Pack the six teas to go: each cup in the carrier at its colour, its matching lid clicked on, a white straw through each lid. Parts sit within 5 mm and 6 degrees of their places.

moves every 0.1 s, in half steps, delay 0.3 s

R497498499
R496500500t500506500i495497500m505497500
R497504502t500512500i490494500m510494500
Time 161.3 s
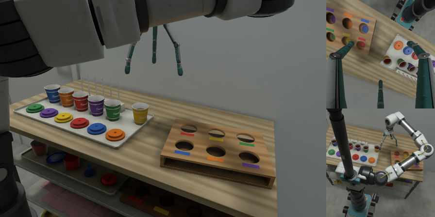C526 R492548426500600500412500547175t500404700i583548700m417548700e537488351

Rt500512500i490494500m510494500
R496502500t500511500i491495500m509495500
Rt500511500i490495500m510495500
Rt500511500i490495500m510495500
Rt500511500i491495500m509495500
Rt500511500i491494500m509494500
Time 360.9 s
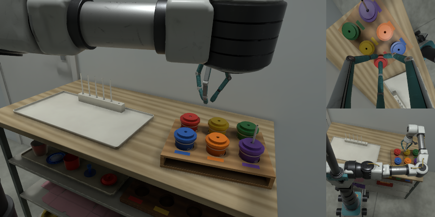C526 R537569413501600500400501492019t500484700i514508700m486508700e520506326

R377504592e507508602
R377504592e502514605
R377502592e497510612
R376504590
R376504590
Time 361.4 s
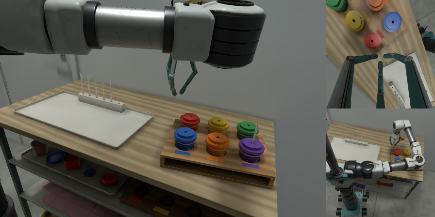C526 R511571434500600500400500492019t500484700i514508700m486508700e523509344

R377504592
R377504592
R377504592
R377504592
R377504592
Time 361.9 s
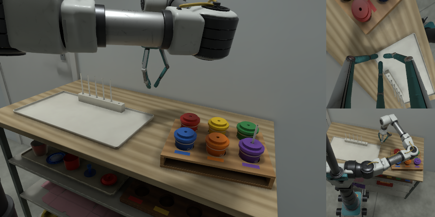C526 R486572452500600500400500492019t500484700i514508700m486508700e520511368

R377504592
R375504591
R376506590
R378514589e421502604
R387524584
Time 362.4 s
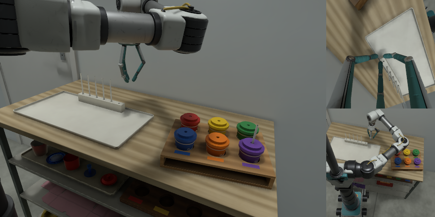C526 R465573469500600500400500492019t500484700i514508700m486508700e510514394

R415542561
R449556536
R477552513
R494536501
R497518499
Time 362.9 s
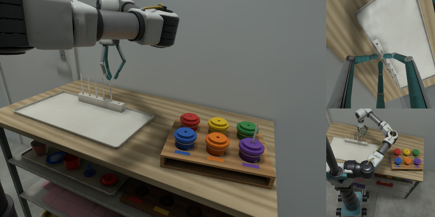C526 R441578487500600500400500492019t500484700i514508700m486508700e494515415

hold
R497502499
hold
hold
hold
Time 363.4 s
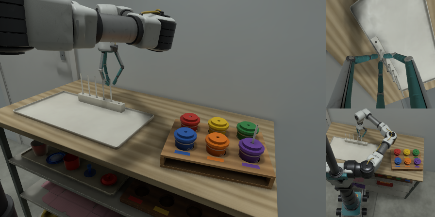C526 R439585488500600500400500492019t500484700i514508700m486508700e492518417

hold
Rt500502501i498499501m502499501
hold
Rt500502500i498498500m503499500
Rt500504499i496498499m504498499
Rt500504499i496498499m504498499
Ri497498500
Rt500502500i498498500m502499500
hold
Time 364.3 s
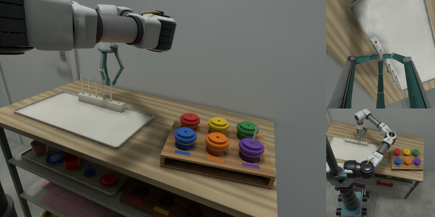C526 R439585488500600500400500492014t500486700i512507700m489507700e492518417

Rt500501500
hold
hold
R498476497
R498452497
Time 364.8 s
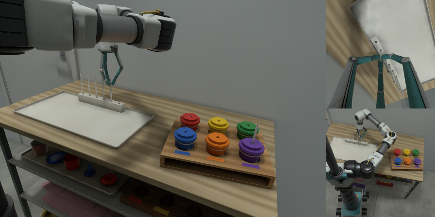C526 R439585488500600500400500492006t500491700i508504700m492505700e492518417

R500418496
R506392494
R529386482
R558394465
R588422448
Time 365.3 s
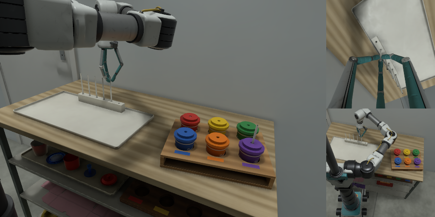C526 R439579488500600500400500492006t500491700i508505700m492504700e492516417

R611448435
R621470430
R625482429
R626488427
R626490427
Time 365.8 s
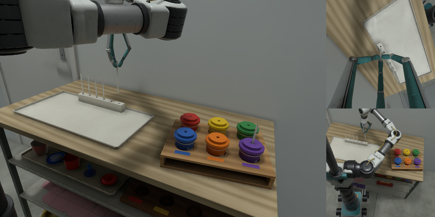C526 R452561481500600501400500492006t500491700i508505700m492504700e500508409

R626490427
R626488427
R626488427
R626488427
R626490427
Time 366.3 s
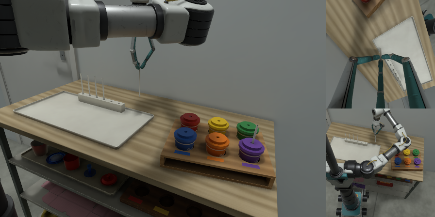C526 R478559468500600501400500492006t500491700i508504700m492504700e513508389

R627490428
R625490429
R624488428
R626488427
R626488427
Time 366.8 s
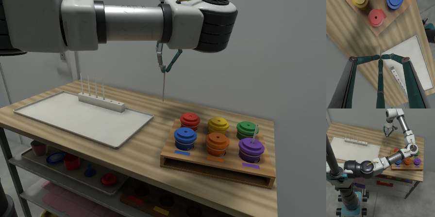C526 R504557454500600501400500492006t500491700i508504700m492504700e520508369

R626490427
R626490427
R626490427
R626488427
R626488427
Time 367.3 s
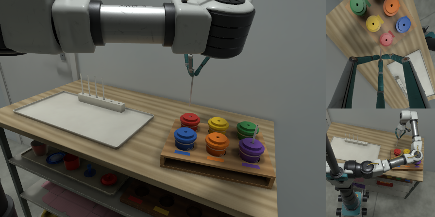C526 R530555440500600500400500492006t500491700i508504700m492504700e523507354

R626488427
R624492428
R621494430
R604504439
R580512450
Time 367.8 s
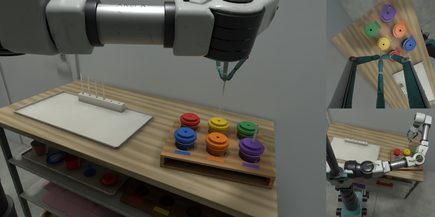C526 R556554426499600501400499492006t500491700i508504700m492504700e523506346

R549516468
R522514483
R508508493
Re499492507
hold
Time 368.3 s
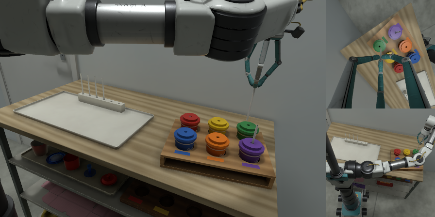C526 R577555415499600501400499492006t500491700i508504700m492504700e523506346

hold
hold
hold
hold
hold
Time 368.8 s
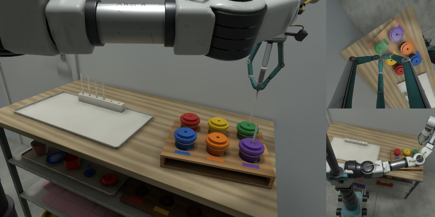C526 R578557415500600500400500492006t500491700i508504700m492504700e523505346

hold
R495496498
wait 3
R495502498
R496506500
R496508500503500501500
R497508499
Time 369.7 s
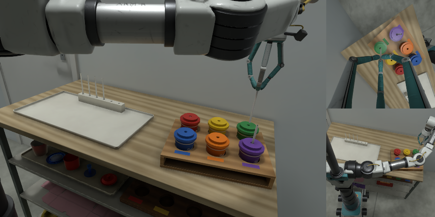C526 R578556415500600500400500492006t500491700i508504700m492504700e523505346

R497508499
R496510497
R495518498
R496528497
R496548497
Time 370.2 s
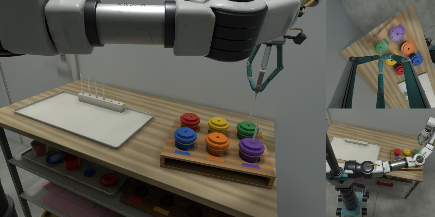C526 R578558415500600501400500492006t500491700i508504700m492504700e523506345

R497568499
R497582499
R497584499
R496570497
R496552497
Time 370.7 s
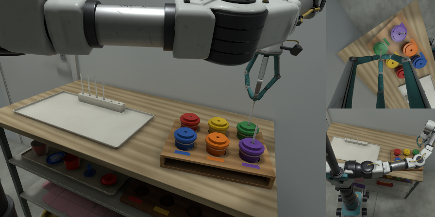C526 R578566415500600501400500492006t500491700i508504700m492504700e523507344

R496532497
R496518497
hold
hold
hold
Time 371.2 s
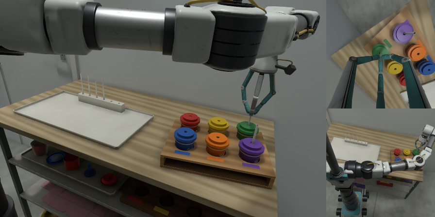C526 R578580415500600501400500492006t500491700i508504700m492504700e523510342

hold
Rt500495500i504503500m495503500
R497494499t500493500i506503500m494503500
Rt500494500i505503500
hold
Rm499501500
